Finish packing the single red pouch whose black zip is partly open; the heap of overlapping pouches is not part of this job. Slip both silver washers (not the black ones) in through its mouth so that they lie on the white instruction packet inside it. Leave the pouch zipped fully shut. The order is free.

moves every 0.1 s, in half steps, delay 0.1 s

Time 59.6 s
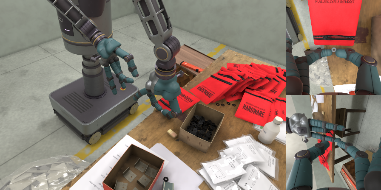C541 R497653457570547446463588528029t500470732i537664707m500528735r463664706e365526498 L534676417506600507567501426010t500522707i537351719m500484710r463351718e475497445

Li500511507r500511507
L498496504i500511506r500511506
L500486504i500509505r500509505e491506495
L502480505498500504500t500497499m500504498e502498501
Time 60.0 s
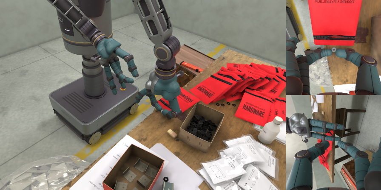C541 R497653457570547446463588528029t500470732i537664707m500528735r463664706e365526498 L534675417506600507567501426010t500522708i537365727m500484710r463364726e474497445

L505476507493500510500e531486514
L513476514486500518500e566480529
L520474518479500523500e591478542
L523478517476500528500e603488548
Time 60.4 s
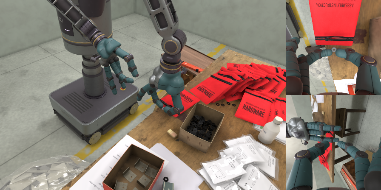C541 R497653457570547446463588528029t500470732i537664707m500528735r463664706e365526498 L536671419498600500567501426010t500522708i537368729m500484710r463368728e480492448

R501498503 L522484514475500530500e611506550
L522490514474500531500e614518554
L521496516472500531500
L523496517473500529500
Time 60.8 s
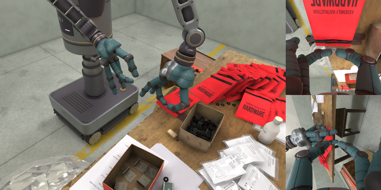C541 R497653457570547446463588528029t500470732i537664707m500528735r463664706e365526498 L539669420478596483567502425010t500522708i537368729m500484710r463368729e501490459

R499496502 L521496516473500529500
L518496514478500524500
L514498512483500518500
L508496506490500510500
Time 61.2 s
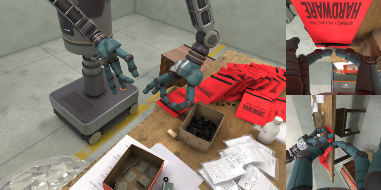C541 R497653457570547446463588528029t500470732i537664707m500528735r463664706e365526498 L543669423461587469566503425010t500522708i537368729m500484710r463368729e519498469

L503496504494500503500
hold
hold
hold
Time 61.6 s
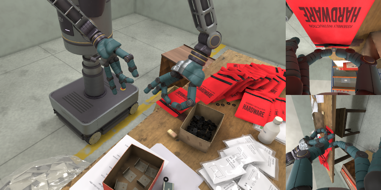C541 R497653457570547446463588528029t500470732i537664707m500528735r463664706e365526498 L544669423458584466566502425010t500522708i537368729m500484710r463368729e523501472

hold
R500496504 L499496502
hold
R499496502
hold
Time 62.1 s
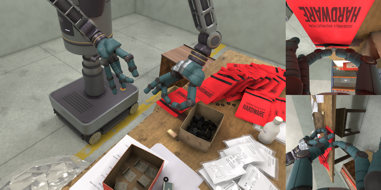C541 R497653457570547446463588528029t500470732i537664707m500528735r463664706e365526498 L543669423458584466566502425010t500522708i537368729m500484710r463368729e523501472

hold
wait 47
Lm500503499
hold
hold
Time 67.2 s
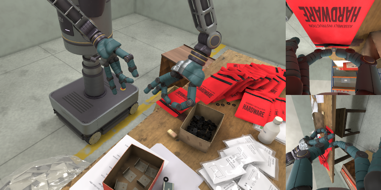C541 R497653457570547446463588528029t500470732i537664707m500528735r463664706e365526498 L543669423458584466566502425010t500522708i537368729m500484710r463368729e523501472

hold
hold
hold
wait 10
L500504504499500502500
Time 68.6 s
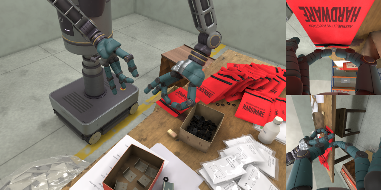C541 R497653457570547446463588528029t500470732i537664707m500528735r463664706e365526498 L543669423458584466566502425010t500522708i537368729m500484711r463368729e523501472

L502512505
L503514504
L503508504
Lm500505498
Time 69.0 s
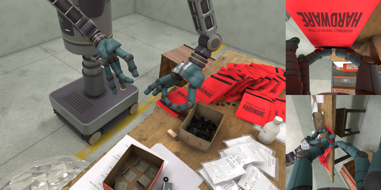C541 R497653457570547446463588528029t500470732i537664707m500528735r463664706e365526498 L544672423457584466566502425010t500522708i537368729m500484711r463368729e524504471

hold
hold
hold
hold
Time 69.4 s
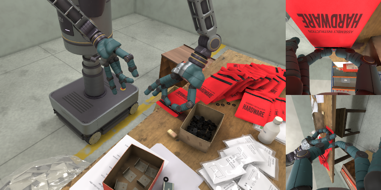C541 R497653457570547446463588528029t500470732i537664707m500528735r463664706e365526498 L544672423458584465566502425010t500522708i537368729m500484711r463368729e524504472

Li500498499m500504498r500498499
Lt500500499i500486492m500500498r500486492
Lt500502500i500475484m500496499r500478486
Lt500503500i500475483m500494500r500479486
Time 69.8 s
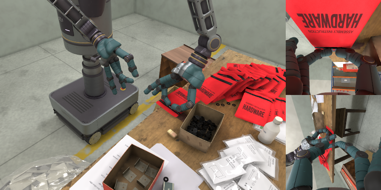C541 R497653457570547446463588528029t500470732i537664707m500528735r463664706e365526498 L544672423458584465566502425010t500522707i537360724m500484710r463360724e524504472

Li500481486m500494501r500482486
Lr500488490
Lm500497501
Lt500502501
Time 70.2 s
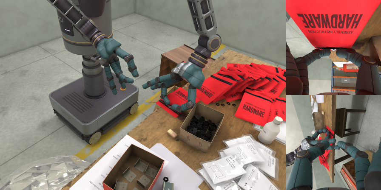C541 R497653457570547446463588528029t500470732i537664707m500528735r463664706e365526498 L544672423458584465566502425018t500524707i537337707m500478710r463338708e524504472

hold
hold
hold
L499490502m500501500
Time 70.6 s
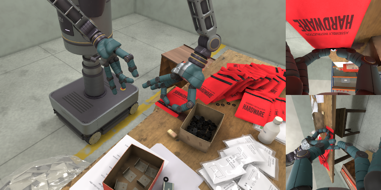C541 R497653457570547446463588528029t500470732i537664707m500528735r463664706e365526498 L544672423458584465566502425020t500525708i537337708m500477711r463337707e524504472

L499484502
L499480502
L498478499
L498474499
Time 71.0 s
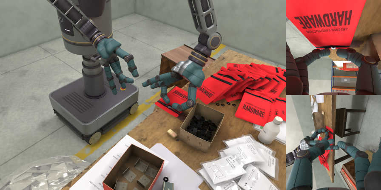C541 R497653457570547446463588528029t500470732i537664707m500528735r463664706e365526498 L544670423458584465566502425020t500525708i537337708m500478711r463337707e524502472

L497478501t500499500
L499486502
hold
hold
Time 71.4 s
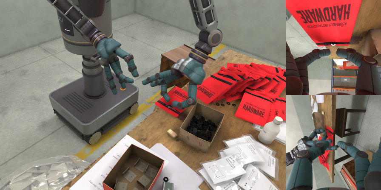C541 R497653457570547446463588528029t500470731i537664707m500528735r463664706e365526498 L544666423458584465566502425019t500525708i537337708m500478711r463337707e523499472

hold
hold
hold
hold
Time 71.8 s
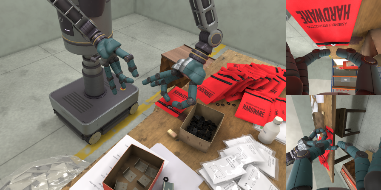C541 R497653457570547446463588528029t500470732i537664707m500528735r463664706e365526498 L544667423458584465566502425019t500525708i537337708m500478711r463337707e523499472

hold
hold
hold
hold
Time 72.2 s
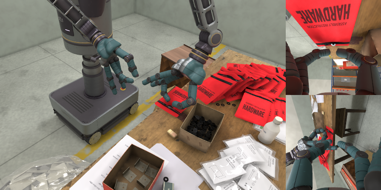C541 R497653457570547446463588528029t500470732i537664707m500528735r463664706e365526498 L544667423458584465566502425019t500525708i537337708m500478711r463337707e523499472

hold
hold
hold
L498494504500510496500
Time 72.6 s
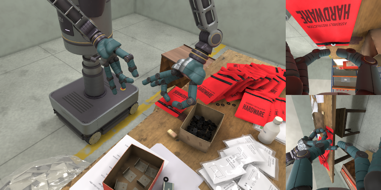C541 R497653457570547446463588528029t500470732i537664707m500528735r463664706e365526498 L544667423458584465566502425019t500525708i537337708m500478711r463337707e523499472

L496492503503522490500
L494492503508532486500
L494492503509542482500
L494490503511546479500
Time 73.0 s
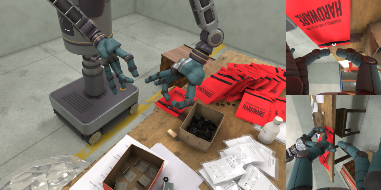C541 R497653457570547446463588528029t500470732i537664707m500528735r463664706e365526498 L543666424459588476551500414019t500525708i537337708m500478711r463336707e519498469

L493490505511548479500
L491492504511548479500
L491494504511548479500
L491496504510548478500
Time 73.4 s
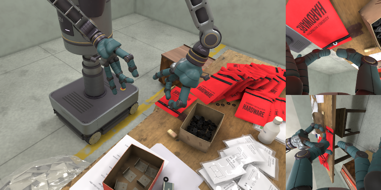C541 R497653457570547446463588528029t500470732i537664707m500528735r463664706e365526498 L542665425468595496516501401019t500525708i537337708m500478711r463336707e509495462

L492498507507548479500
L491500509501548480500
L491500509499550481500
L491502509498550483500
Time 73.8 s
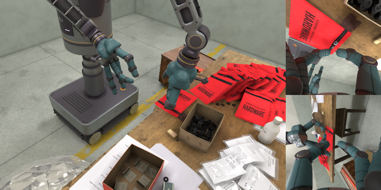C541 R497653457570547446463588528029t500470732i537664707m500528735r463664706e365526498 L541666427483598507479504402019t500524708i537337708m500478711r463336707e498492456

L491504509498548483500
L492506511498546483500
L490504510498544483500
L493502510498534487500
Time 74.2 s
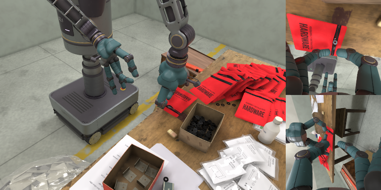C541 R497653457570547446463588528029t500470732i537664707m500528735r463664706e365526498 L540668428499600508445506417019t500524708i537337708m500478711r463336707e491487455

L494500506498522492500
L499500506500510496500
hold
L499496502
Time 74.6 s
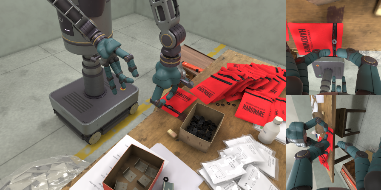C541 R497653457570547446463588528029t500470732i537664707m500528735r463664706e365526498 L539669429506600507434509426019t500525708i537337708m500478711r463336707e488485455

hold
hold
hold
L497506501497500501500
